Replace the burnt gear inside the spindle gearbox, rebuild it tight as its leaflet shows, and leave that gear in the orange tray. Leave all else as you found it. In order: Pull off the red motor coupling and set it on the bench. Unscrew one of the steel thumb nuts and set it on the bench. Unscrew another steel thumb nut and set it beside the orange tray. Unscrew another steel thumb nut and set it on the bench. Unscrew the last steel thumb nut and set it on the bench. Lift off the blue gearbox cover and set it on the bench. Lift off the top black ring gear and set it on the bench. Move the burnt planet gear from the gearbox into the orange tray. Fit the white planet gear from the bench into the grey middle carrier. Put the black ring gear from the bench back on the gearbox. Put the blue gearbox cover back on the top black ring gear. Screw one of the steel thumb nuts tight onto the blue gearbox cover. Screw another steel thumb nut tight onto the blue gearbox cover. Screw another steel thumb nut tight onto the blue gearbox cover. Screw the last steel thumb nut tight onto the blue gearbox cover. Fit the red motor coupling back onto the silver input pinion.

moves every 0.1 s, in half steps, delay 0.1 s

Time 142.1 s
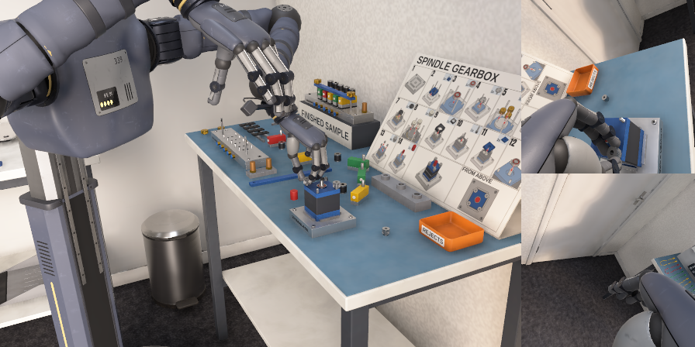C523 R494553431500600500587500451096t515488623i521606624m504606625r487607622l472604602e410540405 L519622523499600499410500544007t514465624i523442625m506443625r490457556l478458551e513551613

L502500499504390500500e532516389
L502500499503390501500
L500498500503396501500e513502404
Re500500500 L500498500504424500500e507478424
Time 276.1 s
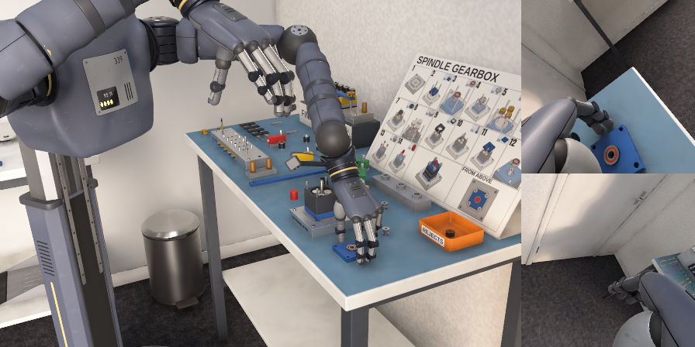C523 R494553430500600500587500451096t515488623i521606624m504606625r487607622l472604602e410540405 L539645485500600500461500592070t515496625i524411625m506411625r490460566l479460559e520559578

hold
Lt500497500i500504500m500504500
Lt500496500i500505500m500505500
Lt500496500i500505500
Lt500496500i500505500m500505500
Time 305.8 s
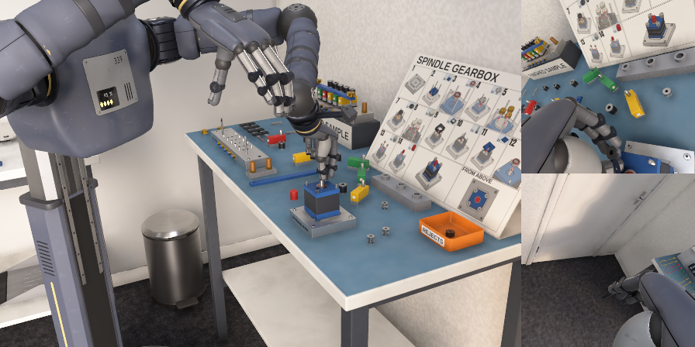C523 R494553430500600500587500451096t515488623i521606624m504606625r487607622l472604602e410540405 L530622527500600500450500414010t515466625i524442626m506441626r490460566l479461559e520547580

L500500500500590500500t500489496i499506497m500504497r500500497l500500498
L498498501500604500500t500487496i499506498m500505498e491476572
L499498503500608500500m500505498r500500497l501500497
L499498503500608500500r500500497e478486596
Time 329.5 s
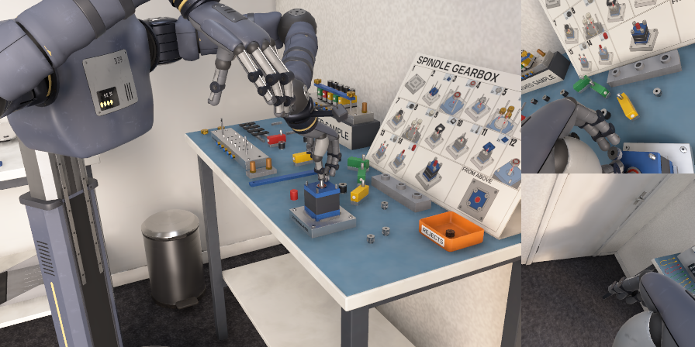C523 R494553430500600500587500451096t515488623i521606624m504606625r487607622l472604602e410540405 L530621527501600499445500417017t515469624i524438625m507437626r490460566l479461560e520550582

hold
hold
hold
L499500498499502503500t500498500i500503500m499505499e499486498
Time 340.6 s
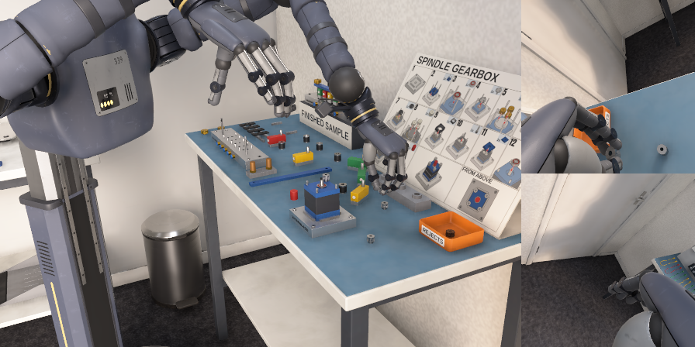C523 R494553430500600500587500451096t515488623i521606624m504606625r487607622l472604602e410540405 L556620503499600500426499567006t515465624i524445625m506443625r490457556l478459551e516526581

L480482505500444500500e509532516
L464484510501424502500e510530497
L450488513500410500500
L438492513502406499500
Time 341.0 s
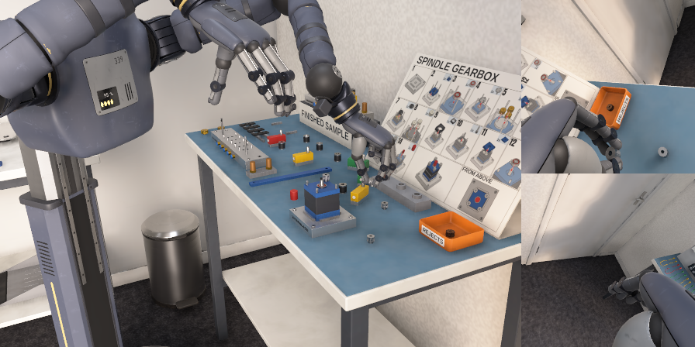C523 R494553431500600500587500451096t515488623i521606624m504606625r487607622l472604602e410539405 L551616505499600499403500523006t515465624i524445625m506443625r490457556l478459551e517531584

L434498513503404501500e497496428
L433500516503404501500e494498427
L432502519503406501500e494506434
L432504519501406502500e495516445
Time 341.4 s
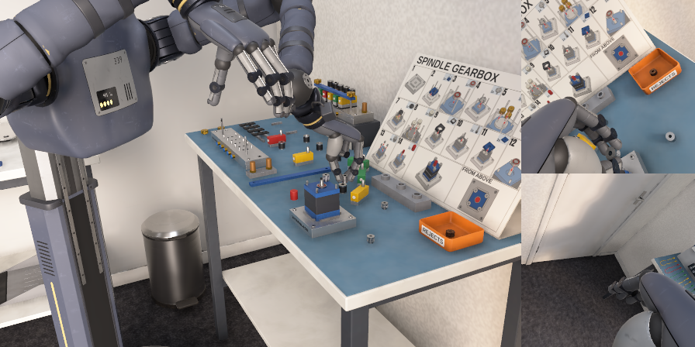C523 R494553430500600500587500451096t515488623i521606624m504606625r487607622l472604602e410540405 L536615509501600499412500453006t515465624i524445625m506443625r490457556l478459551e517531571

L439504515502416503500e496520454
L453508511502434503500e497516467
L467510508501454502500e500516479
L484510505501478502500
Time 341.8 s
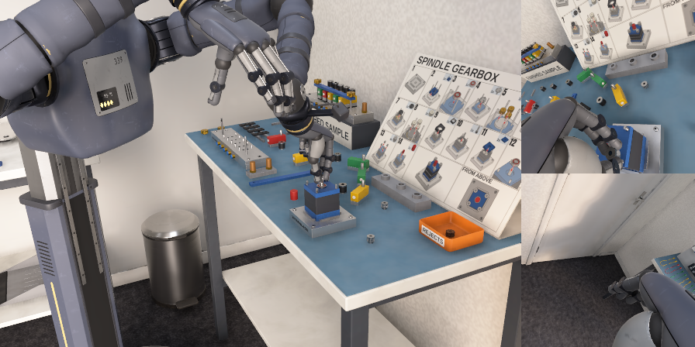C523 R494553430500600500587500451096t515488623i521606624m504606625r487607622l472604602e410540405 L525616512501600500451500413006t515465624i524445625m506443625r490457556l478459551e516534561

L497510502
hold
hold
hold
L500508500
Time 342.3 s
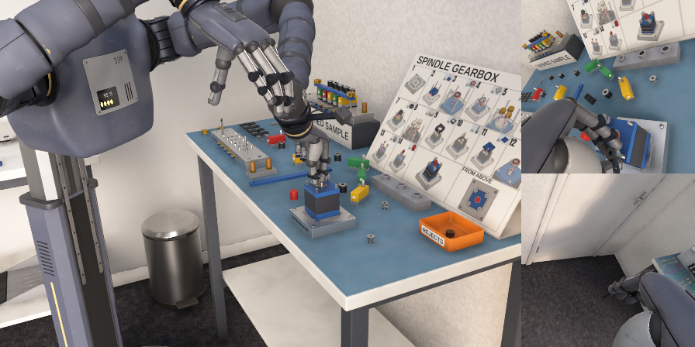C523 R494553430500600500587500451096t515488623i521606624m504606625r487607622l472604602e410539405 L524618512500600500456500410006t515465624i524445625m506443625r490457556l478459551e516536560

L503514501
L503518501
L502516499
L500510500
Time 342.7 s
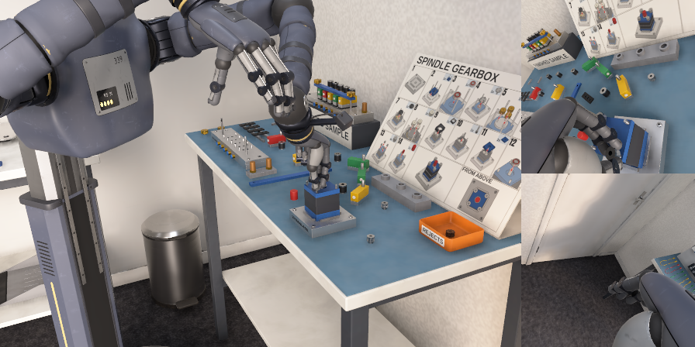C523 R494553430500600500587500451096t515488623i521606624m504606625r487607622l472604602e410539405 L524621512500600500456500410006t515465624i524445625m506443625r490457556l478459551e516538560

Lt501489497m500506497r500499499l500499499
hold
hold
L499500498500516500500
L497500499500536500500
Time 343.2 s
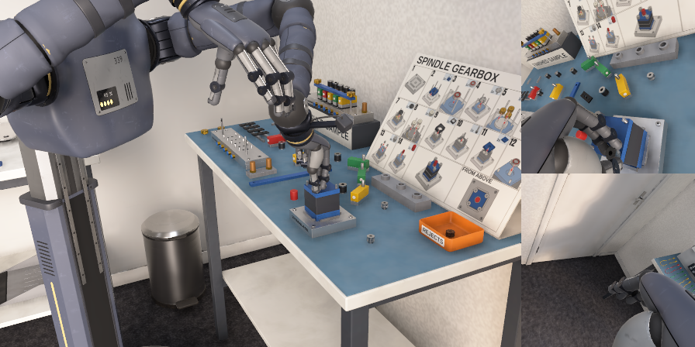C523 R494553430500600500587500451096t515488623i521606624m504606625r487607622l472604602e410539405 L524622512500600500456500410006t515465624i524445625m506443625r490457556l478458550e517539560

L498500501500566500500e501476525
L498500501500592500500
L498500501500604500500e503470556
L497500502498606501500e508492586
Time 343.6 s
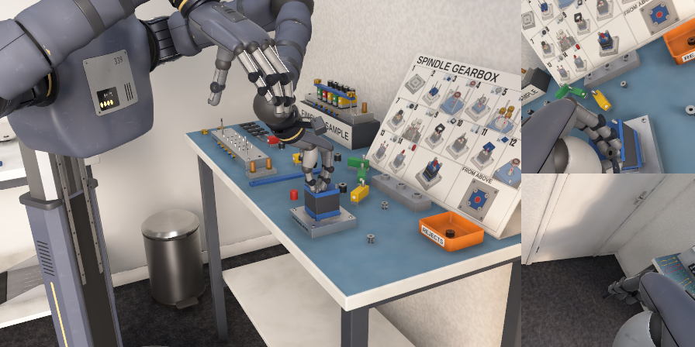C523 R494553430500600500587500451096t515488623i521606624m504606625r487607622l472604602e410540405 L524622512500600500419500441006t515465624i524445625m506443625r490457556l478458550e517534565

L497500502498608501500e507512600
L499500503500608500500e503522616
L499500503500606500500e496534623
L499500503498604501500
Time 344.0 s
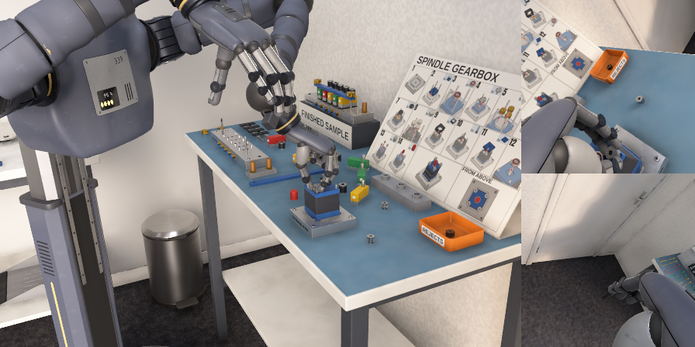C523 R494553430500600500587500451096t515488623i521606624m504606625r487607622l472604602e410540405 L524622512500600501402500519006t515465624i524445625m506443625r490457556l478458550e518535586

L499500503498600501500
L499500503498596501500e481480551
L500500500498576501500
L500500500498548501500
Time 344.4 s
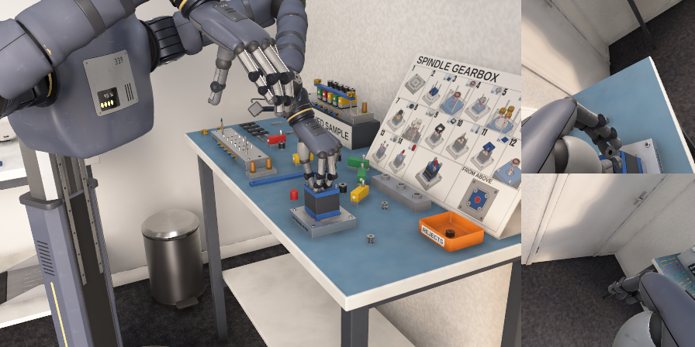C523 R494553431500600500587500451096t515488623i521606624m504606625r487607622l472604602e410540405 L524622512500600501444499583006t515464624i524444626m507442625r490457556l478458550e515536604

L500500500498534501500
L498500501499530503500
L501500502501530502500
L501500502500530500500
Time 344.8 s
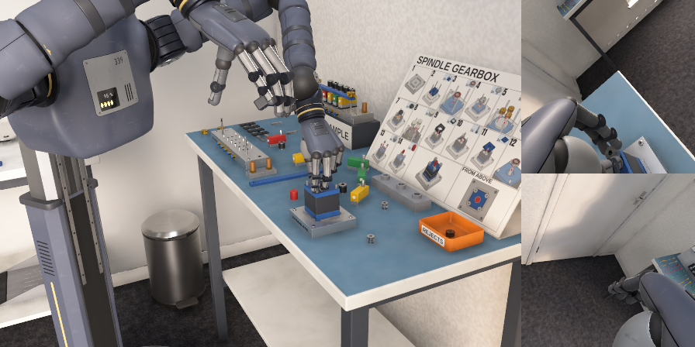C523 R494553430500600500587500451096t515488623i521606624m504606625r487607622l472604602e410540405 L524622513500600500472500596006t515465624i524445625m507442625r490457556l478458550e513529602

L500500500499532498500
L502500499499540498500e511572538
L501500502500548500500e511596542
Re502508499 L501500502500552500500
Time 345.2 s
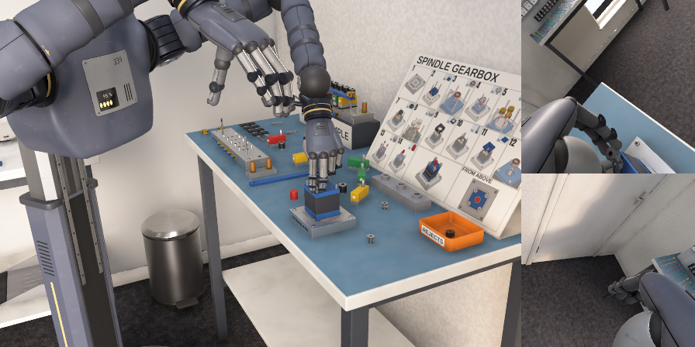C523 R493553430500600500587500451096t515488623i521606624m504606625r487607622l472604602e410540405 L524622512500600500498500600006t515466625i524445625m506443625r490457556l478458550e514533604

L501500502500554500500
L502500499500568500500
L502500499500586500500t499490497e517538453
L502500499498600501500
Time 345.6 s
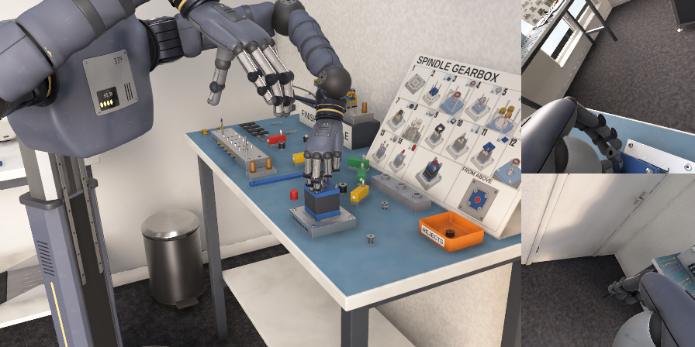C523 R493553430500600500587500451096t515488623i521606624m504606625r487607622l472604602e410540405 L524622512500600501541499591006t516465624i524445625m506443625r490457556l478458550e516547604

L502500499500606500500e518520413
L502500499500608500500
L501500497500608500500e508506398
L499500498502608499500
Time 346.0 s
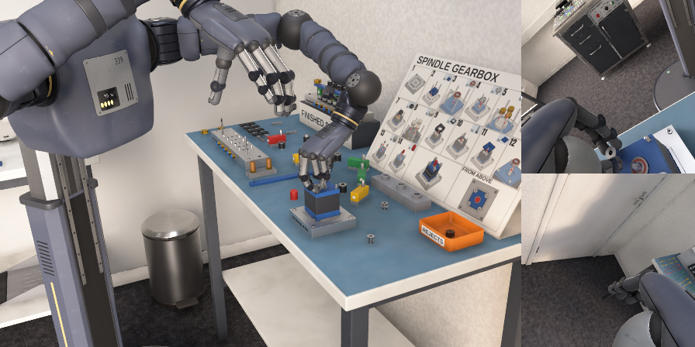C523 R494553430500600500587500451096t515488623i521606624m504606625r487607622l472604602e410540405 L524622513499600499593501536006t515465624i524445625m507443625r490457556l478458550e520552587

L499500498501608497500e497496407
L499500498501608497500
L499500498501608497500t500489497m500505499e490490432
L499500498502590496500
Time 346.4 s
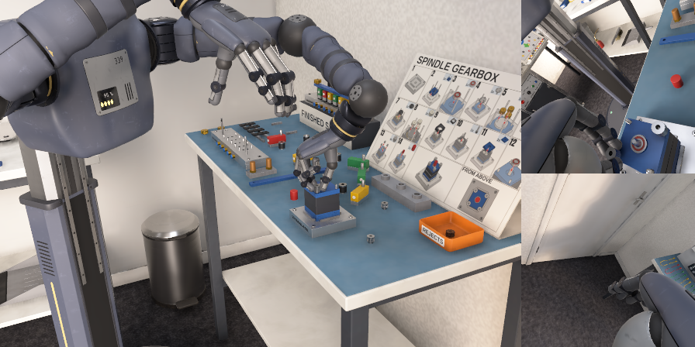C523 R494553430500600500587500451096t515488623i521606624m504606625r487607622l472604602e410540405 L524622512499600499590500456006t515466625i524445625m506443625r490457556l478458550e519552568

L499498498502562496500
L499500498502534499500
hold
L500500500501504497500
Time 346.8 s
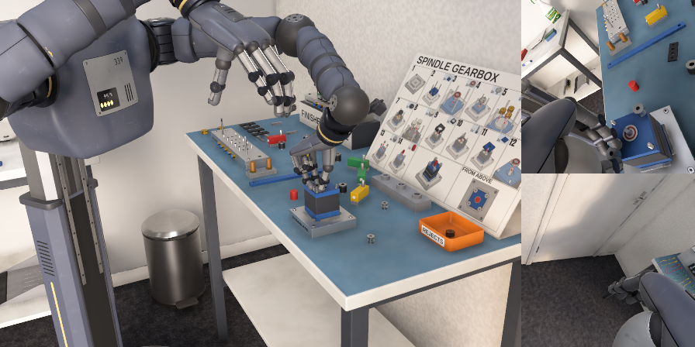C523 R494553430500600500587500451096t515488623i521606624m504606625r487607622l472604602e410541405 L524622512498600500559501419007t515466625i524445625m507443625r490457556l478458550e518551561

hold
Li498506498
L499498498501498497500t500495498i499503499m500502499
L499498498501496497500t500501500i500500499m500499500
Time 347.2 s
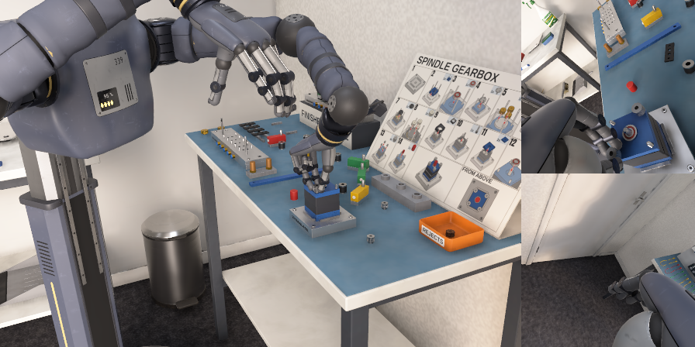C523 R494553430500600500587500451096t515488623i521606624m504606625r487607622l472604602e410541405 L524622512499600500557501418007t515466625i524445625m507443625r490457556l478458550e518551561

L499496498501488497500t500502500i500499500m500498500e500494500
L500494500501474497500t500503500i500497500m500497500
L502494499501446497500t500503500i500497500m500496500
Re500500500 L503496501501416497500i500494500m500496500r500502502l501501502e507506540
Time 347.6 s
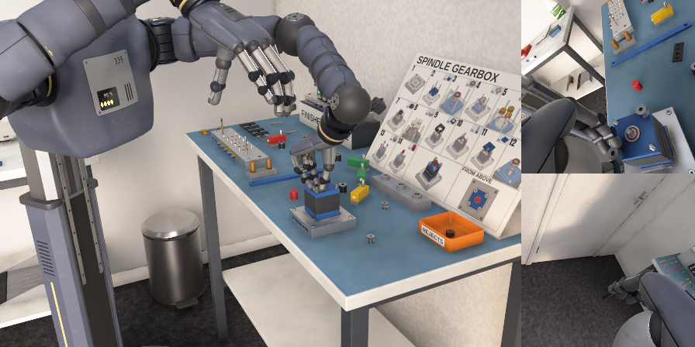C523 R494553430500600500587500451096t515488623i521606624m504606625r487607622l472604602e410540405 L524621512499600500566500425012t515468625i524442626m507441626r490457556l478458550e518551562

L502498503500398500500t500501500i499495500r500501504l500501503
L502498503500394500500t500499500i499497500r500502507l501502506e509502578
L501498502500392500500l500501503
Re500502500 L498498501499392498500i500501500r500500504l501502503e498494596
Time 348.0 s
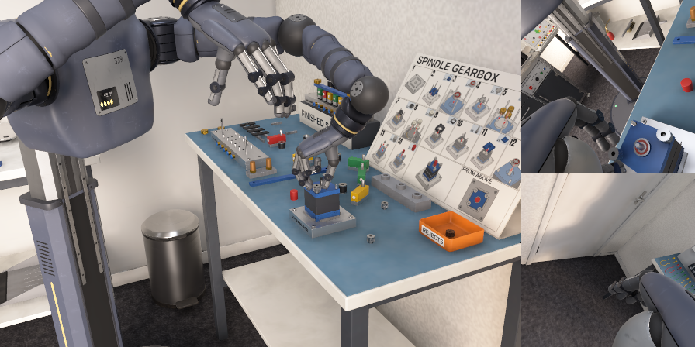C523 R494553430500600500587500451096t515488623i521606624m504606625r487607622l472604602e410540405 L524620512500600501599500486018t515470625i524436626m507437626r490458560l478460554e520552574

L499500503499394498500r500500502l501501503
L499498503500394500500r500500502e486484599
L501500502498394501500
L498500501499398498500r500501502l500500501e479466575
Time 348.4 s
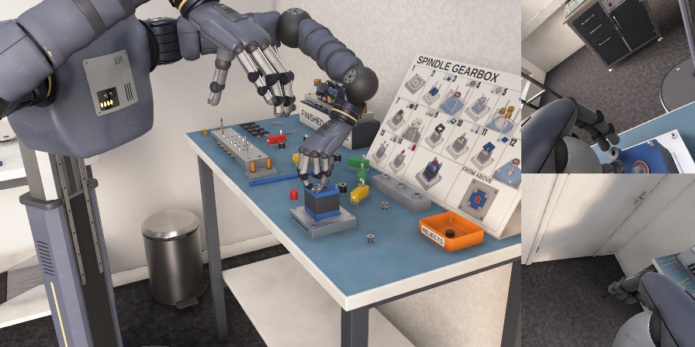C523 R494553430500600500587500451096t515488623i521606624m504606625r487607622l472604602e410540405 L524620512500600501578499563017t515469625i524437626m507437626r490459564l479461558e519550595

L498500501499410498500l500500501
L497498499499430498500
L497498499499446498500
L499500498499450498500e492444498
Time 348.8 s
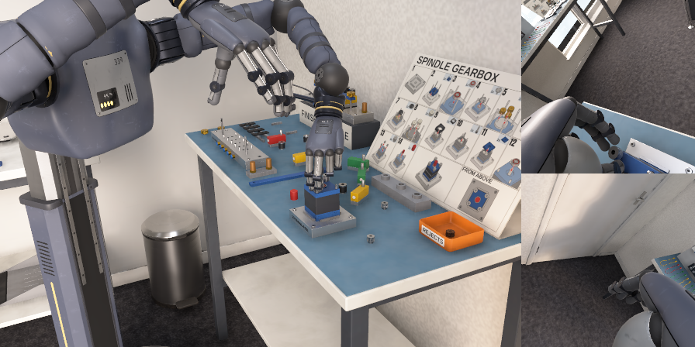C523 R494553431500600500587500451096t515488623i521606624m504606625r487607622l472604602e410541405 L524620513500600501521499598017t515469625i524437626m507437626r490460566l479461559e515543607

L500500500500450500500
L498498501500454500500e495462491
L496500500500456500500e499500505
L497502499500456500500e502528515
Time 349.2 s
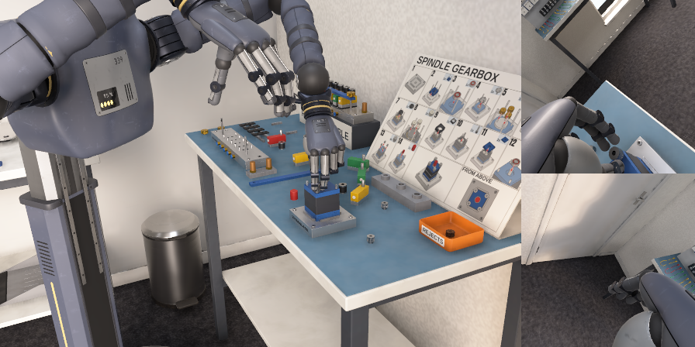C523 R494553430500600500587500451096t515488623i521606624m504606625r487607622l472604602e410540405 L524620513500600501485499599017t515469625i524437626m507437626r490460566l479461559e514532605

L501500502500456500500e503546517
L503500501500446500500e505558516
L502500499500424500500e510576497
L499498498500404500500
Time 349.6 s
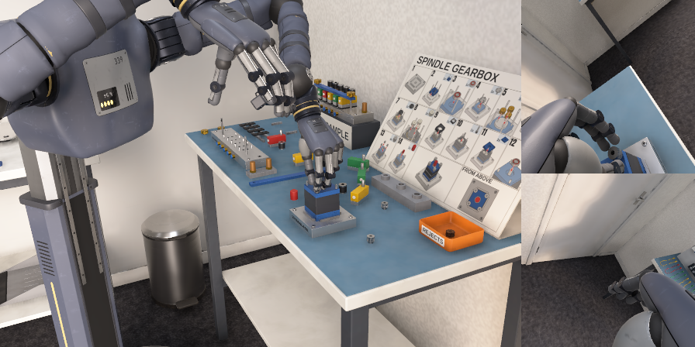C523 R494553431500600500587500451096t515488623i521606624m504606625r487607622l472604602e410540405 L524620513499600501451499587017t515469625i524437626m507437626r490460566l479461559e514541609

L499498498499394498500
L501500497501392497500
L501502497502394499500e520508391
L499502498503394501500e513498388
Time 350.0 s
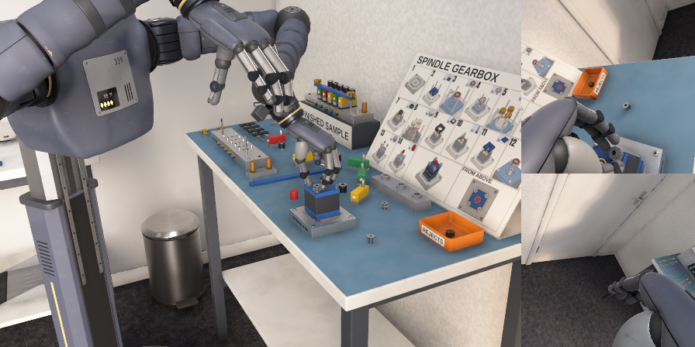C523 R494553431500600500587500451096t515488623i521606624m504606625r487607622l472604602e410540405 L524620513500600499404500528017t515469625i524437626m507437626r490460566l479461559e518551597

L499500498503392501500
Re500502500 L497502499503392501500e500492401
L497506499504394502500e492454403
L499502498503402501500e486446413
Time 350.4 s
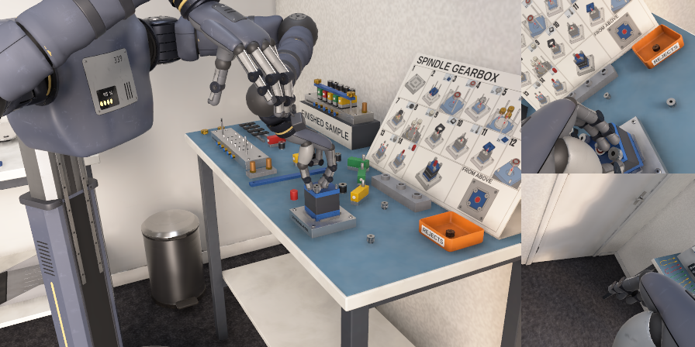C523 R494553430500600500587500451096t515488623i521606624m504606625r487607622l472604602e410540405 L524621512500600499414499449017t515469625i524437626m507437626r490460566l479461559e520551575

L500500500503428501500e488464444
L500500500501456502500
L499502503500480500500
hold
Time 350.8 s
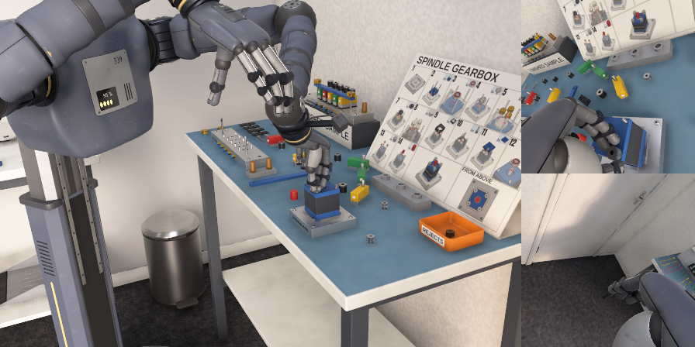C523 R494553430500600500587500451096t515488623i521606624m504606625r487607622l472604602e410540405 L524621512500600500454500411017t515469625i524437626m507437626r490460566l479461559e518544563

hold
hold
L499500498501502502500t500494500i500506500m499506500
L500500500500506500500
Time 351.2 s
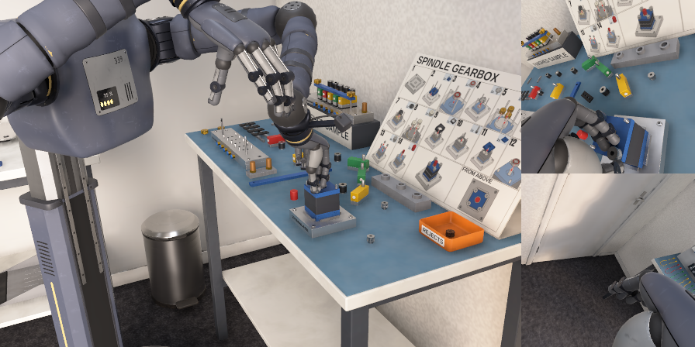C523 R494553430500600500587500451096t515488623i521606624m504606625r487607622l472604602e410540405 L524621512500600500456500410017t515469625i524437626m507437626r490460566l479461559e518544562

L500500500500514500500t500494500i500506500m500506500
L501500502500528500500t500497499i500502499m500501499
L501500502500560500500t500492497i499504498m500503498r500500499l500500499e501480522
L500500500500592500500t501487495i499505497m500504497r500500497l500500497
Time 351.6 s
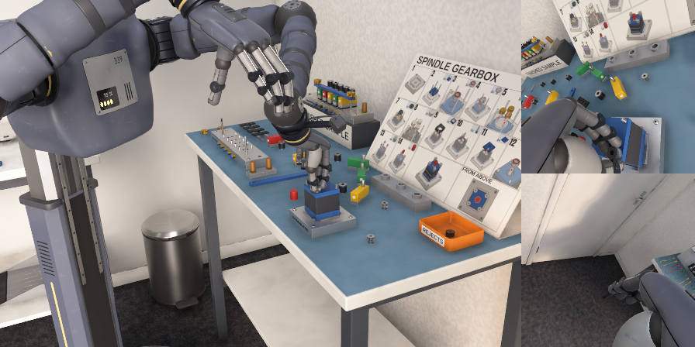C523 R494553430500600500587500451096t515488623i521606624m504606625r487607622l472604602e410540405 L524621512500600500445500416010t515466626i524442626m506442626r490460566l479461559e518544563

L498500501500606500500t501486495i499505498m500505498l501500497e504468562
L499498503498606501500t500488496r500500497
L501498502498606501500i499505499r500500497l501499497e498478584
L501500502498608501500r500500497
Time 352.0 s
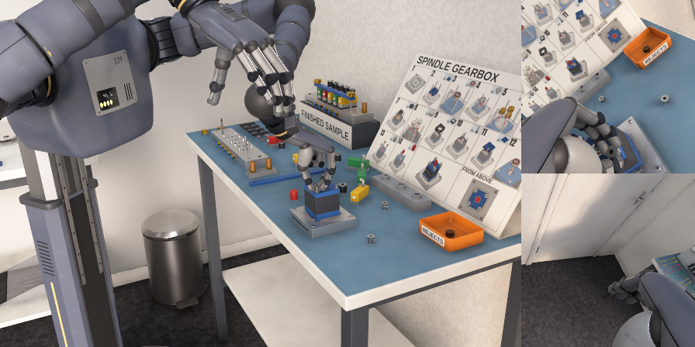C523 R494553430500600500587500451096t515488623i521606624m504606625r487607622l472604602e410540405 L524621512500600500403500477007t517464624i524442625m506442625r490460563l479461556e519538576

L500498500498608501500e490510610
L500498500500606500500t498489496r500500497l500500498
L500500500497602499500
L498500501498596501500e481478551
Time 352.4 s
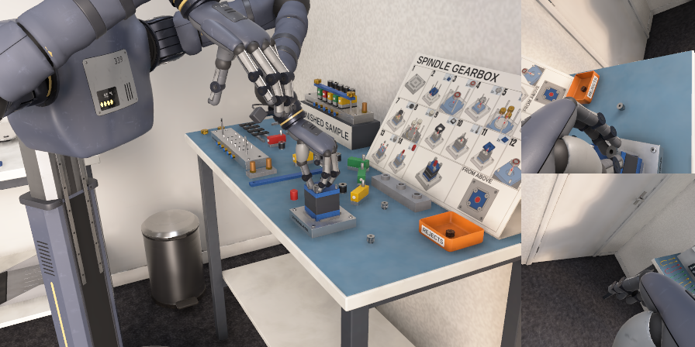C523 R494553431500600500587500451096t515488623i521606624m504606625r487607622l472604602e410540405 L524621513500600501417499555007t517464624i524442625m506442625r491460560l479460554e517537598

L500498500498574501500r499499498l500499499
L500498500498548501500
L500498500498534501500t499490497l500499499
L499500498500530500500t499493498i499504499m500504498r500498499l500499499e496460477
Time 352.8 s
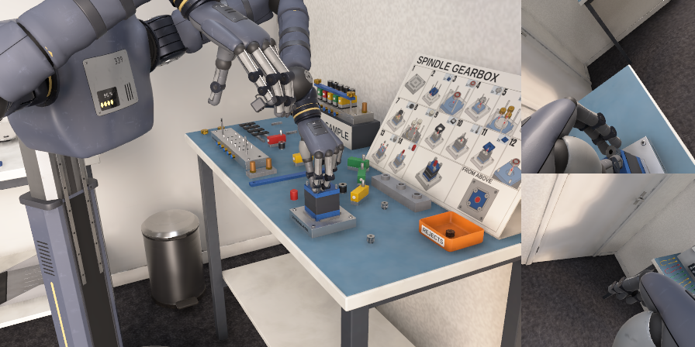C523 R494553430500600500587500451096t515488623i521606624m504606625r487607622l472604602e410540405 L524622513500600501460500592006t516464624i524443625m506442626r490459557l479459552e514532604

L500498500500530500500e494454466
L500498500500530500500e497474479
L502500499500530500500e504518507
L499500498500538500500
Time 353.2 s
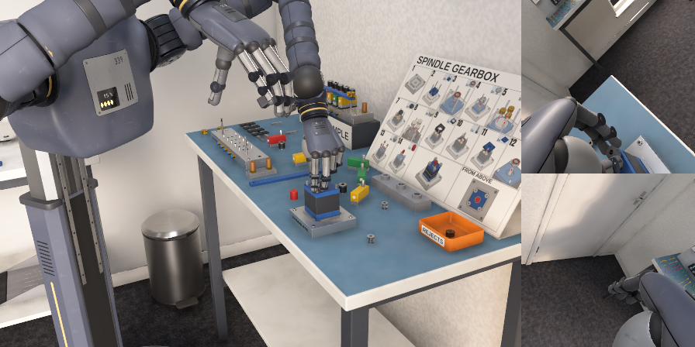C523 R494553430500600500587500451096t515488623i521606624m504606625r487607622l472604602e410540405 L524621513500600500482500598007t516465624i524443626m506442625r490458556l478458551e513525599

L500498500500548500500t499490497r500499500e510592545
L501498502500552500500t499488496e508592533
L500500500500552500500t499490497r500499499
L499498498500564500500t499490497i498505498m500505498
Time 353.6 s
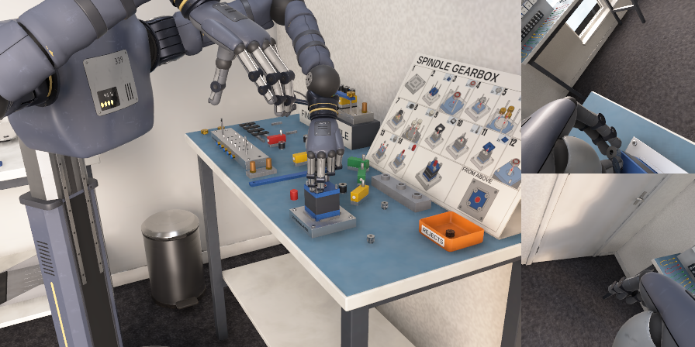C523 R494553431500600500587500451096t515488623i521606624m504606625r487607622l472604602e410541405 L524621513500600500515500599007t516464624i524443626m506442625r490457556l478458551e515541606

L500498500500580500500
L500500500500592500500t499489497e519530438
L500500500500602500500
L499500498500608500500e516514405
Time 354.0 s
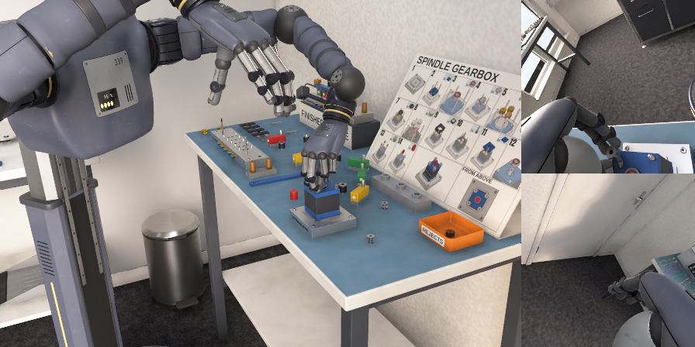C523 R494553430500600500587500451096t515488623i521606624m504606625r487607622l472604602e410541405 L524621513500600501567500574007t516464624i523443626m507442625r490457556l478458551e518550599

L499500498500608500500t499489496
L499500498500608500500e504502400
L497500499502608499500
L497498499502608499500e493494413
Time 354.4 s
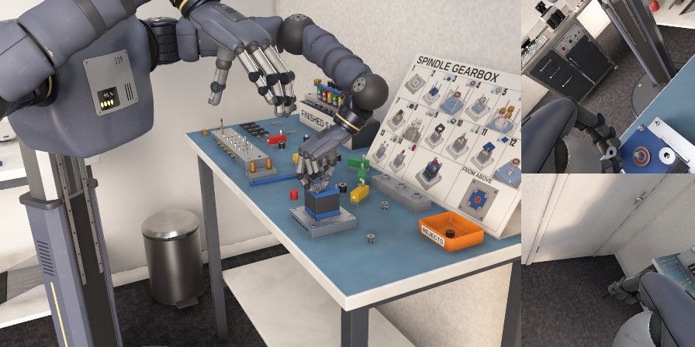C523 R494553430500600500587500451096t515488623i521606624m504606625r487607622l472604602e410540405 L524622512499600499600501502007t516465624i523443625m507443625r490457556l478458551e520553578

L498500501501610497500
L498498501501598497500e492486442
L498498501503570498500
L498498501501540497500
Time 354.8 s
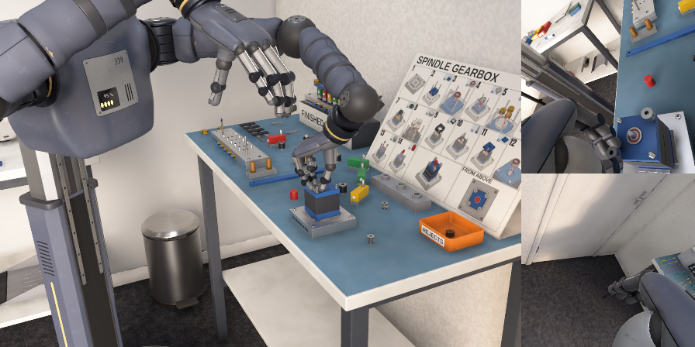C523 R494553430500600500587500451096t515488623i521606624m504606625r487607622l472604602e410541405 L524621512499600499572500430007t516465624i523443625m507443625r490457556l478458551e519552563

L498498501501518497500
hold
hold
hold
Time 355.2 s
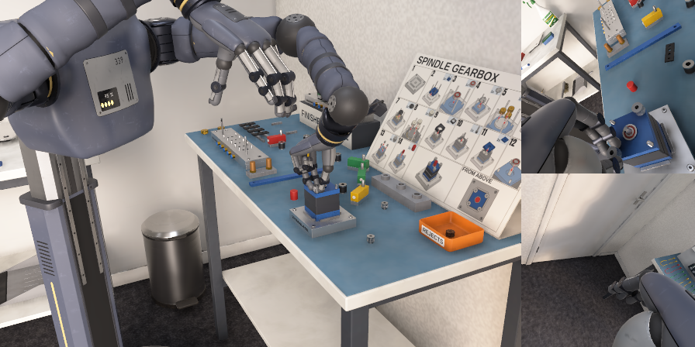C523 R494553430500600500587500451096t515488623i521606624m504606625r487607622l472604602e410541405 L524621512499600500558501418007t516465624i523443625m507443625r490457556l478458551e518551561

L498498501501498497500t499493498i500503499m500502499
L498496501501494497500t500499500i500501500m500501500
L501494502499482498500t500501500i500499500m500499500
L501494502499464498500t500502500i499497500m500497500
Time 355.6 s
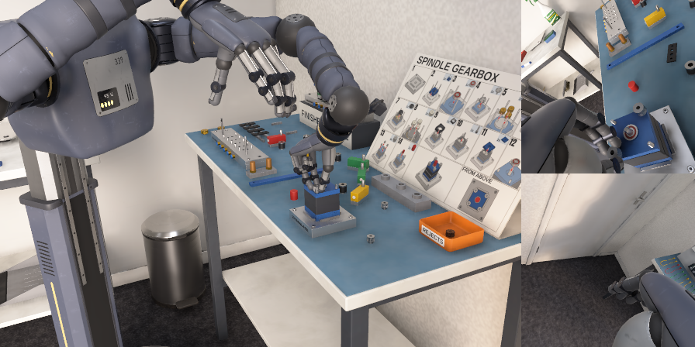C523 R494553430500600500587500451096t515488623i521606624m504606625r487607622l472604602e410541405 L524621512499600500561501420009t516466625i524442626m507442625r490457556l478458551e518551561

Re500498500 L501496502501434497500t500503500i499496500m500496500e506502529
L501498502502406499500m500497500
L502500503500394500500e510506568
L502500503499394498500m500499500r500502504l500500503
